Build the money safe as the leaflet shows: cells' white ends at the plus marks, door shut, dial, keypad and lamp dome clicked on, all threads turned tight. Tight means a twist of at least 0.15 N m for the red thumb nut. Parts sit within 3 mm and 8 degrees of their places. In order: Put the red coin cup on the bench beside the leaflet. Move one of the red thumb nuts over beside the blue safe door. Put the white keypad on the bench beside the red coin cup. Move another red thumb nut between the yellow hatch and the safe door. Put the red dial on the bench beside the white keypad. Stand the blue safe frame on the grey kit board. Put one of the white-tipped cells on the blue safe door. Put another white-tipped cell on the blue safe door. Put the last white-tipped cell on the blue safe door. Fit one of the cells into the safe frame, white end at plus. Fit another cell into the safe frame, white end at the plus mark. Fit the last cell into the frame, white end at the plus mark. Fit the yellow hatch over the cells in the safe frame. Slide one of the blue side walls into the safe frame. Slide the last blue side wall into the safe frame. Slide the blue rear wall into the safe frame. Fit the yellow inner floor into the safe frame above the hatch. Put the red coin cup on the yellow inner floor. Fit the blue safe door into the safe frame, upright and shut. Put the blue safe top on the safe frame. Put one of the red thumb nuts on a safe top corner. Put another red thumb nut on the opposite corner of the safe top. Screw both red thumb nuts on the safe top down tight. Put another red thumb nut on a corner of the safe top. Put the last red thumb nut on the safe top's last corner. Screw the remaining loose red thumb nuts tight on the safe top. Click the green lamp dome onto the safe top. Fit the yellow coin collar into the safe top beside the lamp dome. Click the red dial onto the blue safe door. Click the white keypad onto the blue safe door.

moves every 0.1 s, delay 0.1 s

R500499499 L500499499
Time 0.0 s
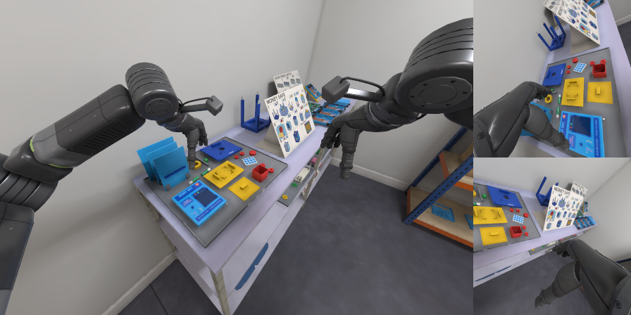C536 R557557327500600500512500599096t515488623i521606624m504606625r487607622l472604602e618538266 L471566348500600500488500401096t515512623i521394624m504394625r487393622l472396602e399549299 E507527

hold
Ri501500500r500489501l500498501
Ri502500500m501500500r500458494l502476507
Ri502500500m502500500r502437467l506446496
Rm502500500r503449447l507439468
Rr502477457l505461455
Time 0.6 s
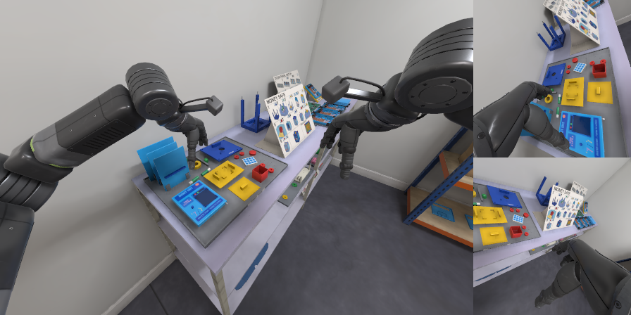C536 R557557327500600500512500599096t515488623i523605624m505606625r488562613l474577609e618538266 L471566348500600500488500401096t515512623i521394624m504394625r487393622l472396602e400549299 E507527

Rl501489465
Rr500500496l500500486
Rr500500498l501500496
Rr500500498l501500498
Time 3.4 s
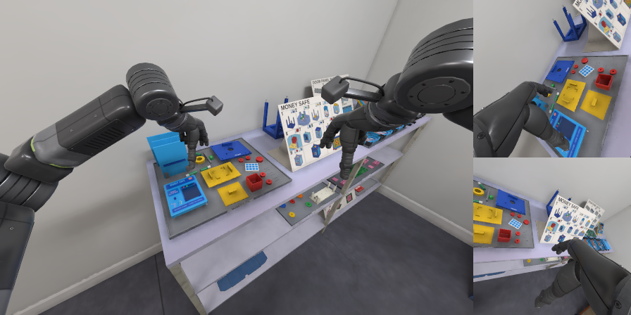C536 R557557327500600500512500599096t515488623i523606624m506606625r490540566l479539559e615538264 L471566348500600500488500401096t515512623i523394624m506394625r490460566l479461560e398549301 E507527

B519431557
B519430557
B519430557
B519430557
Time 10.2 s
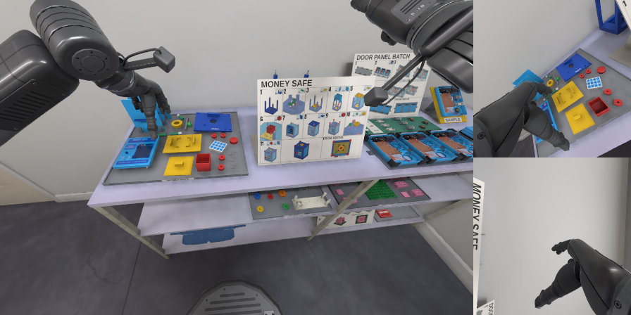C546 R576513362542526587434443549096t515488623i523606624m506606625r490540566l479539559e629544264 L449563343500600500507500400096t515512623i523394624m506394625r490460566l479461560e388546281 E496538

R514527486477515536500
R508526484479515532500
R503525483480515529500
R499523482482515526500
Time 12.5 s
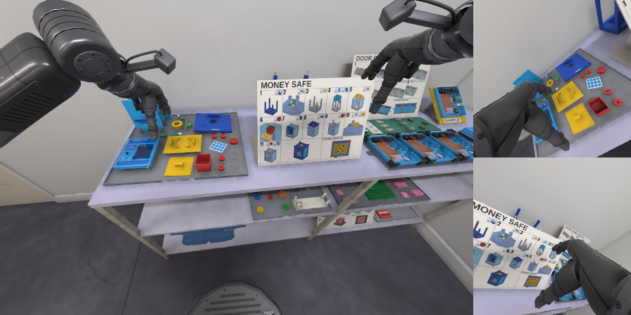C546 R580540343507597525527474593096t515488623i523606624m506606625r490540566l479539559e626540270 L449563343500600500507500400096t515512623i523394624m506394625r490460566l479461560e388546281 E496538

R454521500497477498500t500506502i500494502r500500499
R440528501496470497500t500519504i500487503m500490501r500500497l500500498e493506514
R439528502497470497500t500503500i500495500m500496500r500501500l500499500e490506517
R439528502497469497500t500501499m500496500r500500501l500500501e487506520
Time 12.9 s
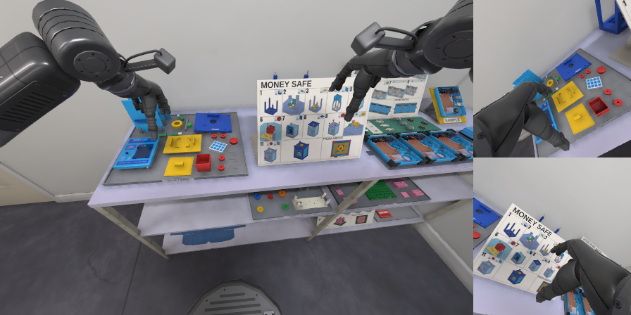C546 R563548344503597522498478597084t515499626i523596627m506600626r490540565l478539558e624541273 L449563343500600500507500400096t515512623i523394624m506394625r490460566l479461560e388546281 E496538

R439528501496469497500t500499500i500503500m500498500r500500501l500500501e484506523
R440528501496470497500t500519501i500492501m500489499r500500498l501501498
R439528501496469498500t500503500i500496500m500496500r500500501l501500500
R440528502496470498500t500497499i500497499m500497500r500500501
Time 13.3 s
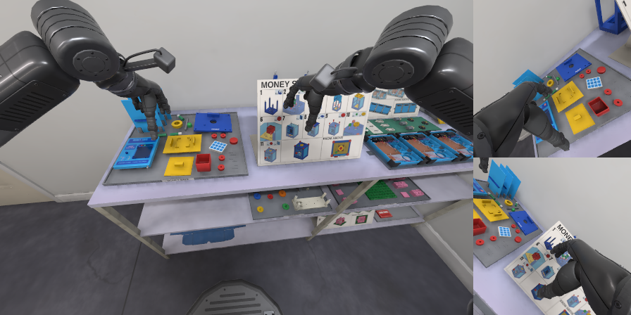C546 R540560345500598518458484589071t515507626i523593627m506592625r490540565l479539558e618544282 L449563343500600500507500400096t515512623i523394624m506394625r490460566l479461560e388546281 E496538

R440528502497470498500t500494498m500499500
R440528502497470498500i500499499e466511530
R440528502497469498500i500497499m500497500e462511530
R439528502497469497500t500503500i500497500
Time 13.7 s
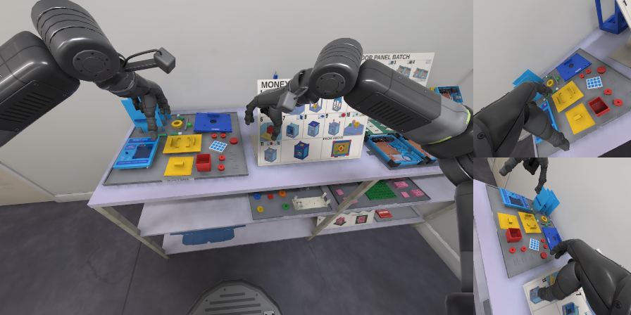C546 R516571345497599512426490566075t515502624i523592625m506591625r490540566l479539560e607548293 L449563343500600500507500400096t515512623i523394624m506394625r490460566l479461560e388546281 E496538

R440529502497470497500t500511501i500496501m500494500r500500499l500500499
R439528502496470497500t501524499i500490501m500488499r500500497l500500498
R440528502496470498500t500499500i500501500m500499500r500499500l500500501
R440528502497470498500t500505499i500495499m500498499r500500499l500500499
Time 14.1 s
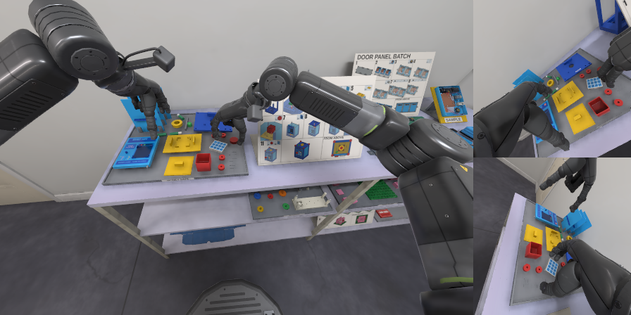C547 R493582346498600505405497531051t516518625i523585626m506582625r490540565l479539558e588553305 L449562342500600500507500400096t515512623i523394624m506394625r490460566l479461560e388546281 E496538

R444528501497472498500t499491499i501500499m500503500r500500502l500500501
R457525500498478498500t500495499i500500499m500502500e446510507
R473521500499486499500t500493500i500502500r500500501e463506503
R489514500
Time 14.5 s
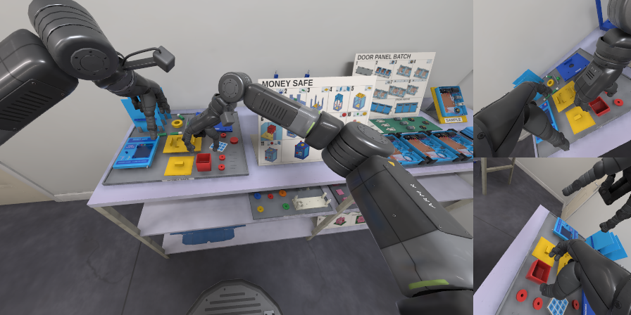C547 R473593347500600500400500497061t515509624i524585625m506585625r490540566l479539559e564559310 L449563342500600500507500400096t515512623i523394624m506394625r490460566l479461560e389546281 E496538

R497509499
R501503500501500501500
hold
hold
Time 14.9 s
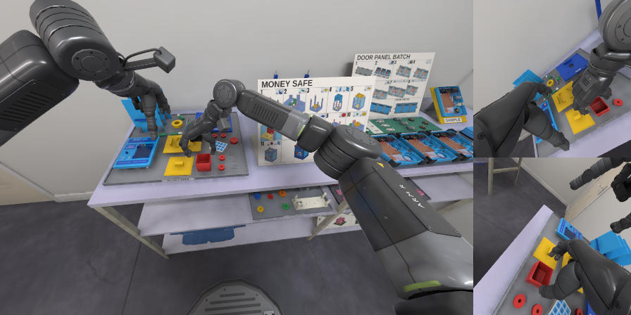C547 R471597347500600500400500494064t515507624i523586625m506586625r490540566l479539559e559560311 L449563342500600500507500400096t515512623i523394624m506394625r490460566l479461560e389546281 E496538

hold
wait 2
R502498499
R503498499
hold
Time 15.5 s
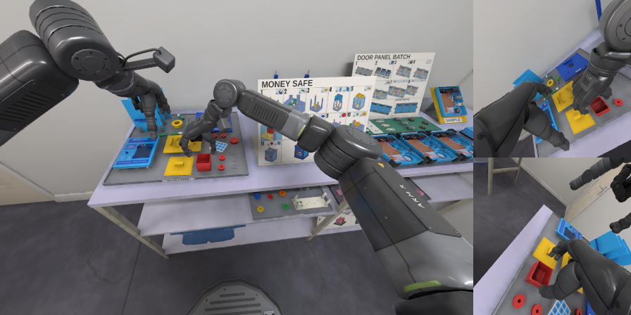C547 R471597347500600500400500494064t515507624i523586625m506586625r490540566l479539559e560561311 L449563342500600500507500400096t515512623i523394624m506394625r490460566l479461560e389546281 E496538

hold
hold
R502511499
R503522500500500499500
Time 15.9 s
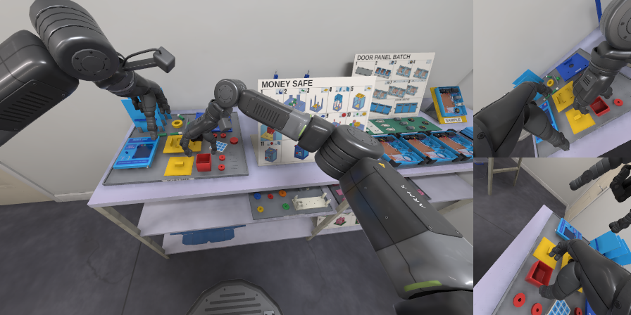C547 R472596347500600500400500494064t515507624i523586625m506586625r490540566l479539559e560560311 L449563342500600500507500400096t515512623i523394624m506394625r490460566l479461560e389546281 E496538

R503527500
R502521500
R501512499
hold
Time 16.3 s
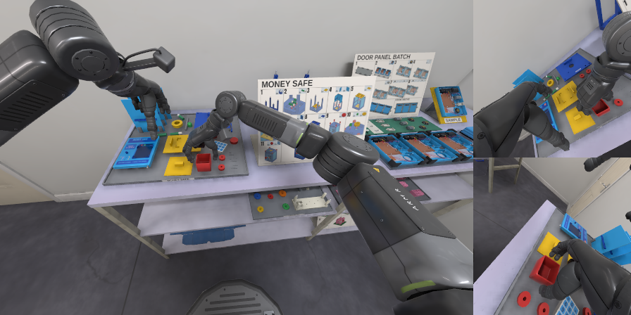C547 R472605347501600500400501494064t515507624i523586625m506586625r490540566l479539559e560565310 L449563342500600500507500400096t515512623i523394624m506394625r490460566l479461560e389546281 E496538

R501499499
Rt500504500i500497500m500497500
Rt500506500i500495500m500495500
Ri500495500
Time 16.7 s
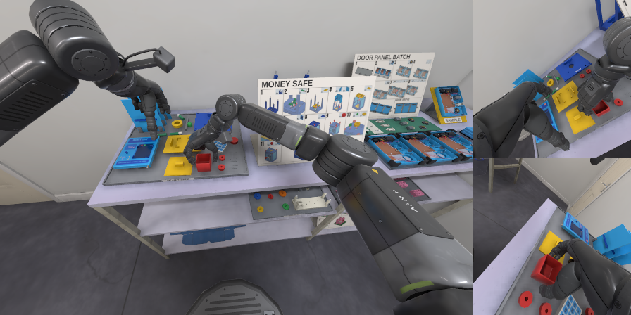C547 R472607347501600500400501494061t515509624i523584625m506584625r490540566l479539559e560566310 L449563342500600500507500400096t515512623i523394624m506394625r490460566l479461560e389546281 E496538

R501499499t500505500i500495500m500495500
Rt500504500i500495500m500495500
Rt500504500i500495500m500495500
Rt500504500i500495500m500495500
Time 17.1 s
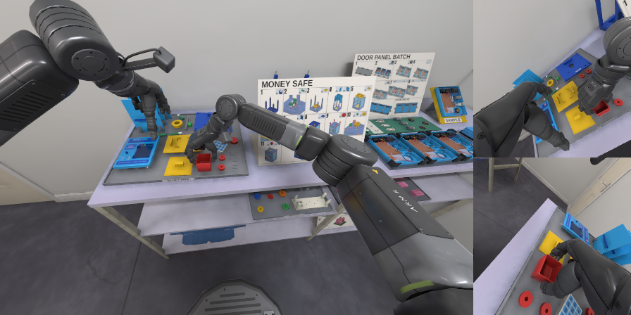C547 R472607347501600500400501494049t515514624i523578625m506578625r490540566l479539559e560566310 L449563342500600500507500400096t515512623i523394624m506394625r490460566l479461560e389546281 E496538

Rt500501500i500499500m500499500
Rt500508499i500498499m500498499r500500499l500500499
Rt501514498i500496499m500496499r500500497l501500497
Rt501515498i500494499m500494499
Rt501515498i499492499m500492498r500500497l501501497
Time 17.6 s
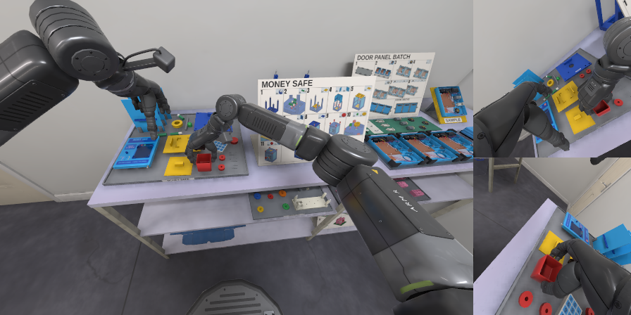C547 R472607347501600500400501494046t515516624i524577625m506577625r490540565l479539558e560566310 L449563342500600500507500400096t515512623i523394624m506394625r490460566l479461560e389546281 E496538

R501498499r500500497l501500497
R501495499r500500497l500500498
R501491499r500500497l500500498
R501480499
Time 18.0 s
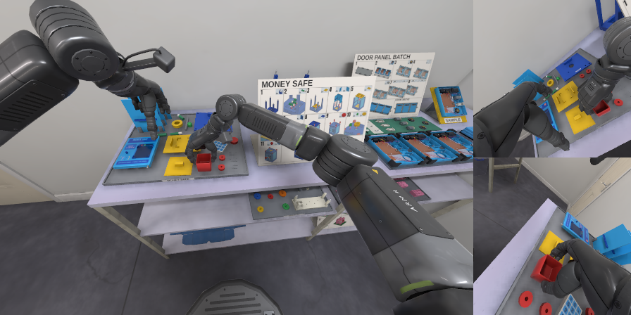C547 R472606347501600500400501494045t515516624i523577625m506577625r490540561l479539555e560566310 L449563342500600500507500400096t515512623i523394624m506394625r490460566l479461560e389546281 E496538

R501471499r500501497l500501498
R501467499
R501471498
R501479499r499501499l500501499e498487501
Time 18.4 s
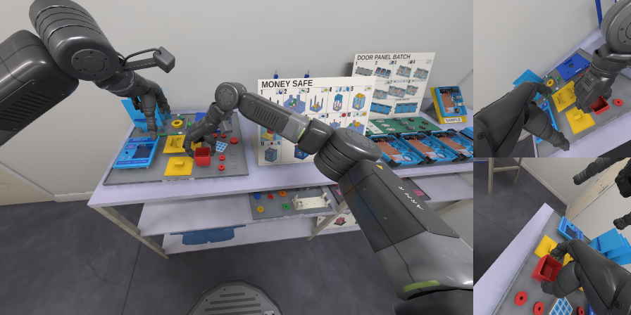C547 R472597347501600500400501494045t515516624i523577625m506577625r490540558l479540552e560562311 L449563342500600500507500400096t515512623i523394624m506394625r490460566l479461560e389546281 E496538

R501487499
hold
Rr500501499l500501499
hold
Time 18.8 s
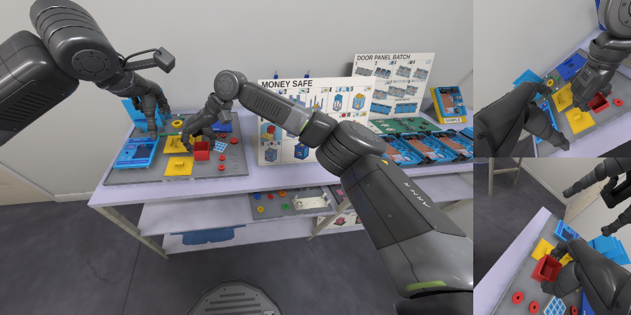C546 R472592347501600500400501494045t515516624i523577625m506577625r490542557l478542551e560558311 L449563342500600500507500400096t515512623i523394624m506394625r490460566l479461560e389546281 E496538

hold
R527501497 L508505499500509500500t500499500i500503501m500501500
R553503494500499501500 L514511499500518500500t500491502i500507502m500505500r500500499l500500499
R571504493e563510489 L519515500500523500500t500498501i501505501m500502500r500499500l500500499
R571504492500499501500e561507484 L520514500500524500500t500495501i501505500m500505500r500499500l500500501
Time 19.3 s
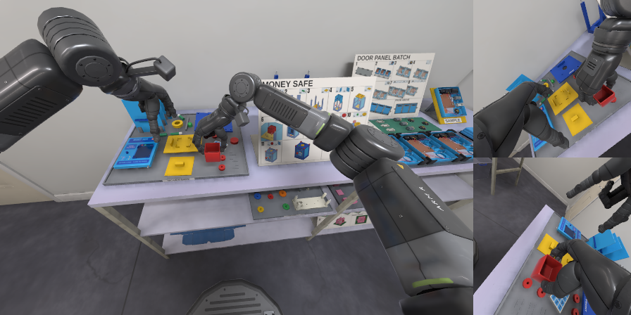C547 R488593346500600500400500493045t515516624i523577625m506577625r490542556l478542551e575561309 L453567343500600500488500401093t515507624i523400626m506397625r490460566l479461559e388549281 E496538

R570504492500499500500 L518514500500524500500t500496500m500505500r500500501l500500501
R569504492 L517515500500523500500t500495500i500504500
R569504492500499500500 L518515500500523499500t500496500i500504500m500505500
R570505492500499500500e548504471 L518516500501524499500t500495500i500505500m500505500
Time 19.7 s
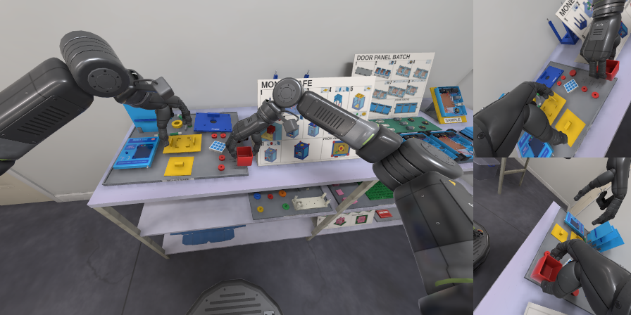C546 R511595344500600501400500493045t515516624i523577625m506577625r490542556l478542551e591563303 L459572343499600499461499408085t515503624i524404626m506402625r490460567l478461560e388552281 E496538

R566507492500498500500e542502471 L518515500501524499500t500495500i500504500m500505500
R556509493 L517515500500523500500t500495500i500504500m500505500
R537515495 L517515500500523500500t500495500i500504500m500505500
R518519498 L517515500500524500500t500495500i500504500m500505500
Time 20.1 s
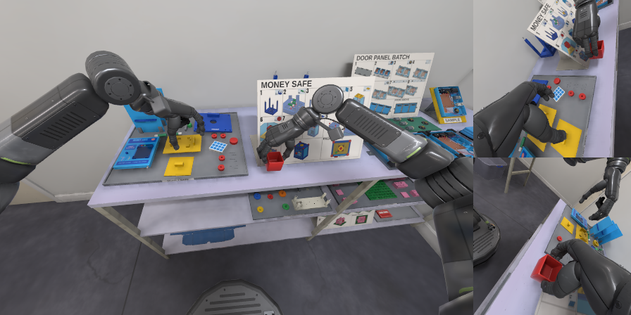C546 R535598341499600501400499491045t515516624i523576625m506577625r490542556l478542551e608565291 L466578344500600500434499425073t515497624i524410626m506408625r490460567l478461560e390557283 E496538

R504516499 L516515500500524500500t500496500i500505500m500505500
R500508499500500499500 L517515500500524499500t500496500i500505500m501505500
R499502499 L517515500500523499500t500496500i500505500m501505500
L517515500500523500500t500496500i500505500m500505500
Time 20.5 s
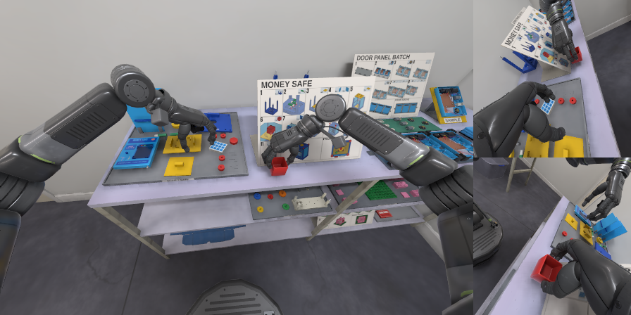C546 R538604341500600501400500491045t515516624i523576625m506577625r490542556l478542551e611567288 L473585344500600499413500450062t515492624i524416625m506414625r490460567l478461560e395562286 E496538

L517515500500523500500t500496500i500505500m500505500
L517515500500524500500t500496500i500505500m500505500e519506512
L517515500501523500500t500496500i500505500m500505500
L516515500501523500500t500494500i500505500m500505500
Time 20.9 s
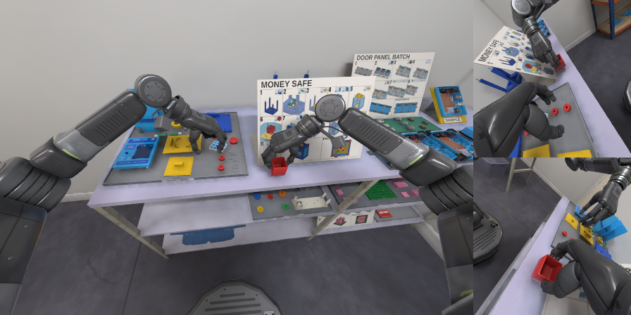C547 R537604341500600501400500491045t515516624i523576625m506577625r490542556l478542551e611567288 L480591344500600499402500480051t515487624i524422626m506421625r490460567l478461560e402565291 E496538

L516514500500522500500t500496500i500505500m500505500
L514514500500520500500t500496500i500505500m500505500
L512516499500516500500t500496500i500503500m500504500
L508517499500513500500t500496500
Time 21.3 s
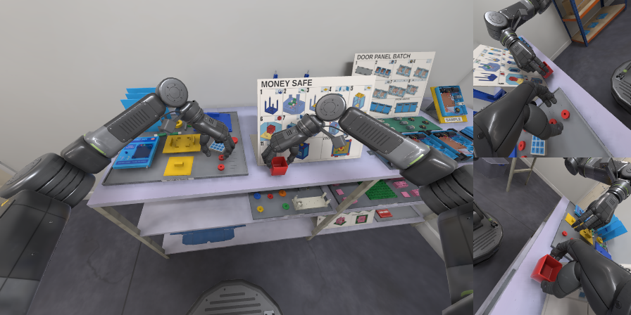C547 R537603341500600501400500491045t515516624i523576625m506577625r490542556l478542551e611567288 L486597344499600500400500508040t515482624i524428626m506427625r490460567l478461560e410567295 E496538

L504513499i500502500r500500499
L501508499t501488498i499506499m500506499r500500498l501500498
Lt500497500i500501500m500501500r500500499l501500500
L499500499t500501500i500498500m500499500
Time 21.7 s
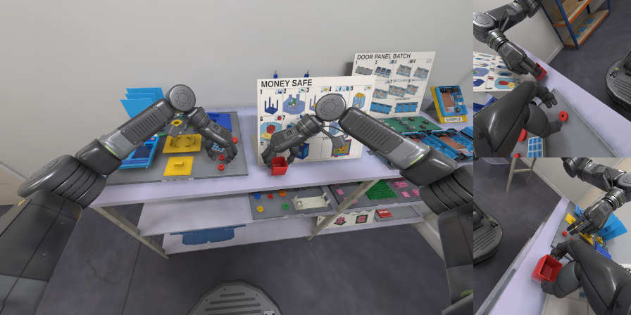C547 R537603341500600501400500491045t515516624i523576625m506577625r490542556l478542551e611567288 L488602344499600499401499517027t516474624i523432625m506431625r490460565l479461559e415570296 E496538

Lt499505501r500500501l500500501
hold
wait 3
R498499499 L499498498
hold
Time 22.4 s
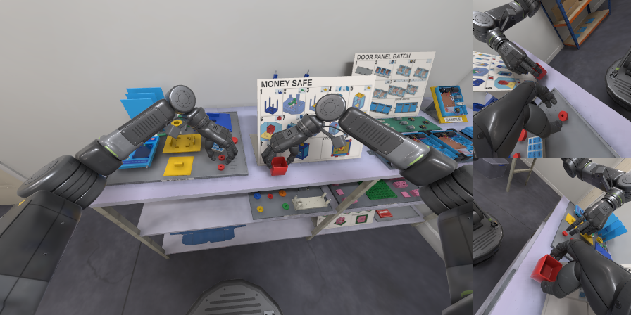C547 R537603341500600501400500491045t515516624i523576625m506577625r490542556l478542551e611567288 L488602344499600500401499517034t515478625i524429625m506429625r490460566l479461560e414570296 E496538

R498499499 L499498498
hold
L499498499
hold
R499502499 L499504499
R499509498499499498500 L498516499501497499500
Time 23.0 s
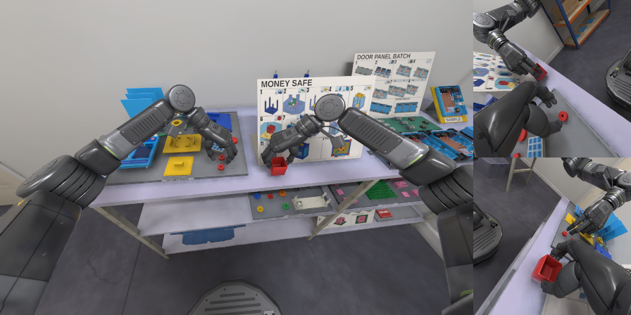C547 R537604341500600501400500491045t515516624i523576625m506577625r490542556l478542551e610567288 L487601344499600500401499517034t515478625i524429625m506429625r490460566l479461560e414570296 E496538

R499514498498499498500 L498525499501495499500
R499512499 L498525499
R500507500 L499517499500498500500
L500508499
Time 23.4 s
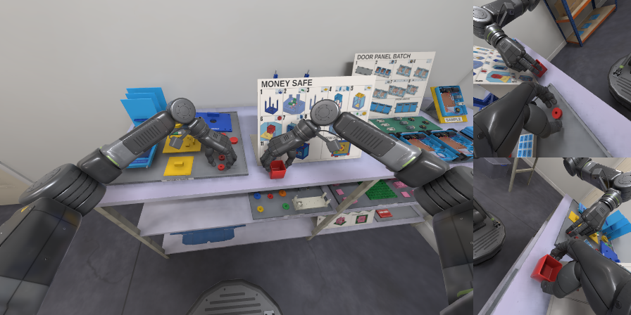C547 R537608340501600499401501490045t515516624i523576625m506577625r490542556l478542551e610569289 L487610344500600500401500512034t515478625i524429625m506429625r490460566l479461560e413575294 E496538

R500500499
hold
Rt501512498i500494499m500494499r500501500 L499499499t500496500i500502500m500502500
Rt500504500i500498500m500498500 Lt500493500i500505500m500505500
Rt500499500i500501500m500501500r500499500
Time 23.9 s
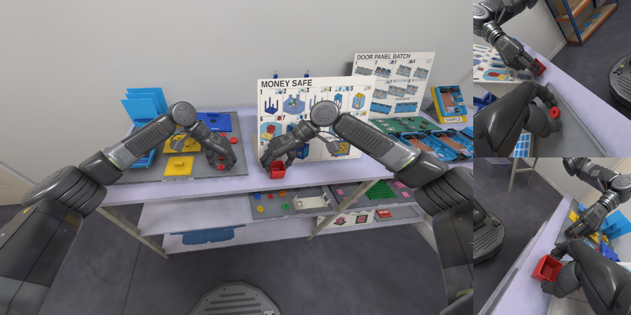C547 R537609341501600499401501490046t515516624i524577625m506577625r490542556l478542551e610569289 L487612344500600500401500511031t515476625i524430625m506430625r490460566l479461560e413576294 E496538

Rt500499500i500501500m500501500r500499500 Lt500494500i500505500m500505500
Rt500498500i500502500m500502500 Lt500495500i500505500m500505500
Rt500498500i500502500m500502500 Lt500496500i500505500m500505500
Rt500495500i500505500m500505500r500500501l500500501 Lt500500499i500505500m500500499
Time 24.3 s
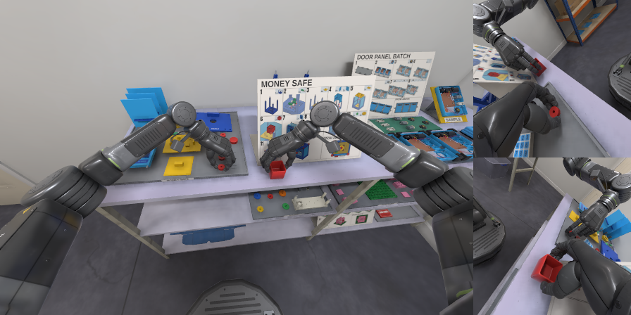C547 R537609341501600499401501490050t515514624i524579625m506579625r490542556l478542551e610569289 L487612344500600500401500512019t515470625i524436626m506435626r490460566l479461560e413576294 E496538

Ri500505500m500505500r500500503l500498504 Lt500495498i500501499m500502499
Rr500499503l500499503 Lt501489497i499503499m500504499r500500498l500500498
Rr500499507l500499504 Lt501485496i499504498m500506498r500500497l501500497
Rr500499505 Lt501489497
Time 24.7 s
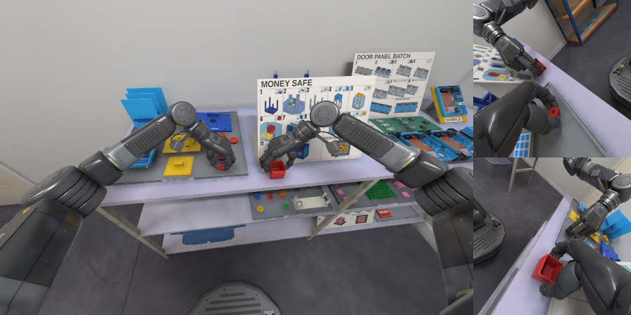C547 R537609340501600499401501490059t515510624i524584625m506584625r490541559l478541554e610569289 L487612344500600500401500512017t515469624i524437625m507435626r490460565l479461559e413576294 E496538

Rr500500504l501498504 Lr500500497l501499497
Rr500500502 Lm499506498r500500497
R499495499r500500502l501499503 L500496499l500500498
R499491499 L500493499t501489497r500500497l500500498
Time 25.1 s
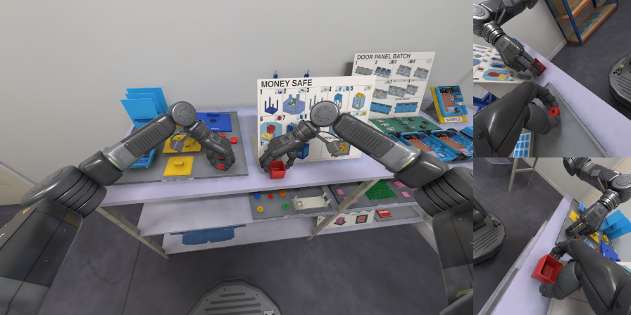C547 R537609340501600499401501490060t515509624i524584625m506584625r490540565l479539558e610569289 L487611344500600500401500511017t515468624i524437625m506436625r490460561l479460555e413576294 E496538

R499485499r500500501 L499486499l500500498e499491502
R499481498 L499480499i499505499r500499497l500499498e499488503
R499476499e499487503 L499475499t501488497l500499498e500486503
R500474499 L499473499r500499498l500499498
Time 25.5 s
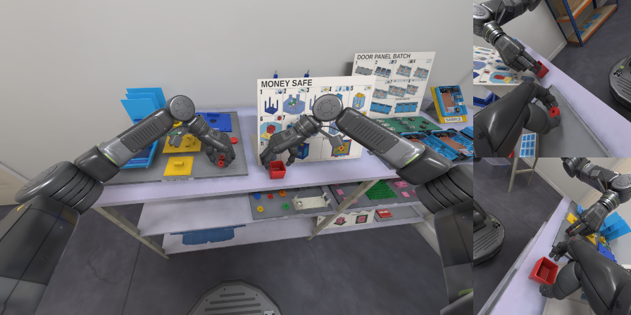C547 R537603340501600499401501490060t515509624i524584625m506584625r490540566l479539559e610567289 L487606344500600500401500512017t515468624i524437625m506436625r490460558l479460553e412573294 E496538

R500479499 L499478499m500507497r500499498
R500487499 L499487499i499506498l500499499
Lr499499499
L500498499
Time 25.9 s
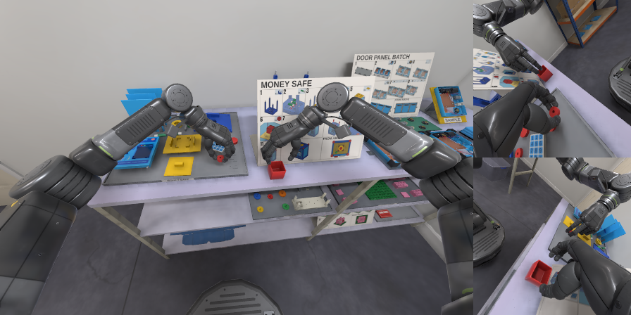C546 R537597341501600499401501490060t515509624i524584625m506584625r490540566l479539559e610564290 L487600344500600500401500512017t515468624i523437625m506436625r490459556l478459551e412569296 E496538

Lt501487496r500498500
Lt501486496
hold
R489499497500503500500t500497500i500503500m500503500 L488499498i499506498
R468499494500509500500 L465499495
R448499493500513500500t500496500i500505500m500505500 L444499493500501499500
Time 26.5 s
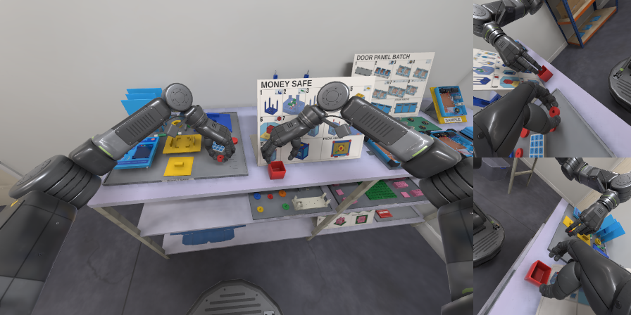C546 R536597341501600499400501491061t515509624i524584625m506584625r490540566l479539559e609564290 L486599344500600500401500512016t515468624i523437625m506436625r490457556l478458551e412569295 E496538

R439498496501515500500t500497500 L435500492
R442498504501515500500t500497500i500503500m500503500e471496521 L435500492500502499500e464499477
R449499514501514501500 L436500492e467496477
R455499525501512501500 L436499492499502500500
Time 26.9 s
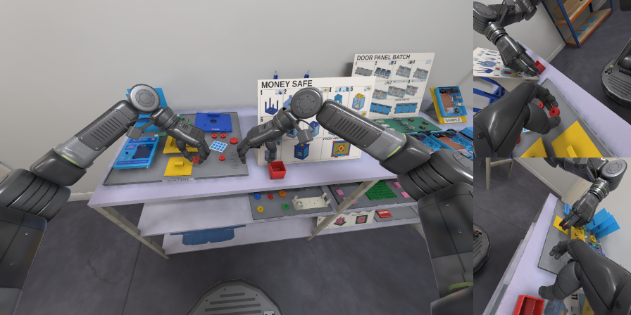C546 R516597340502600499400502510070t515505624i524589625m506589625r490540566l479539559e601564297 L464600342501600500401501513016t515468624i523438625m506436625r490457556l478458551e398571287 E496538

R459499533501511501500 L437499492
R461499540501510500500 L436499492
R463499544501510500500 L436499492500502501500
R465499543501509500500 L439500492
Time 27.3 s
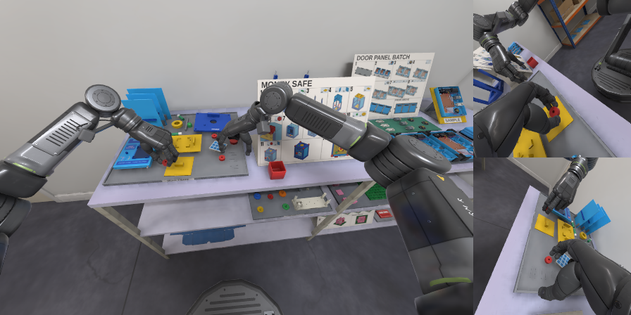C546 R499597352501600499403501525071t515504624i524590625m506590625r490540566l479539559e585562305 L439600339502600500401502515016t515468624i523438625m506436625r490457556l478458551e387570277 E496538

R470499539501508501500 L444503492500502500500e486494485
R475503534501507501500 L456508494
R480512527501505500500 L475514496
R487516519501504500500 L493517498
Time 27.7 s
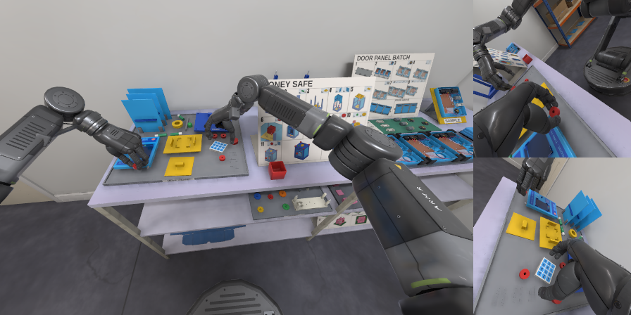C546 R486597368500600499407501536071t515504624i524590625m506590625r490540566l479539559e566560310 L416602337502600500401502517016t515468624i523438625m506436625r490457556l478458551e381568270 E496538

R494513510 L500512499
R500506503 L501505499
hold
Lt500486496
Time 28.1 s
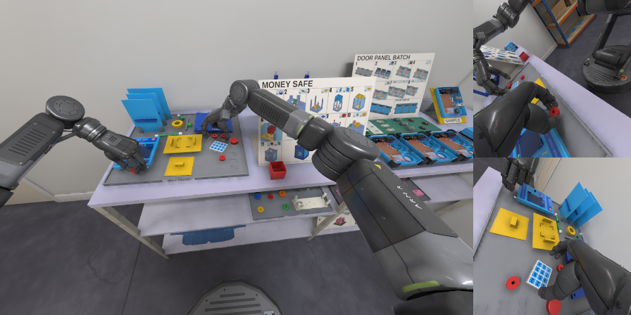C546 R482602373501600499408501539071t515504624i524590625m506590625r490540566l479539559e559562310 L414607336502600500401502517016t515468624i523438625m506436625r490457556l478458551e381570269 E496538

L501499499
hold
hold
hold
